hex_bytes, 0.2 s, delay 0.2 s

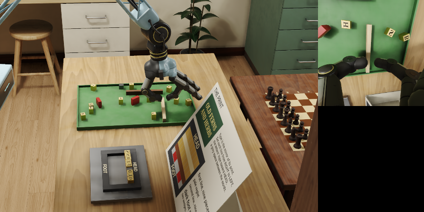R 49 969 1528, 14 99 1, 99 -14 5, 13, tips 0 -19 158, 30 124 157, 0 17 160, -30 124 157. Camera 1030, 2 55 84, 100 -3 0

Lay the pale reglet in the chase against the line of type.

80A7E08B4800800800E9B800800800800800800800800800800800800
